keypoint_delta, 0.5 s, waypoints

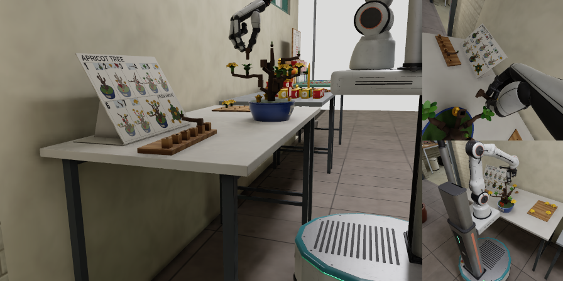R 143 -93 1503, 0 100 -3, -97 -1 -23, 7, tips 21 52 176, 33 81 178, 9 80 178, -14 61 80, -31 59 72. Base. Camera 945, 0 19 98, 100 2 0

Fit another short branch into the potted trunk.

R588499567495499499508500505t502522492i499490496m499488494r500500500l501500500
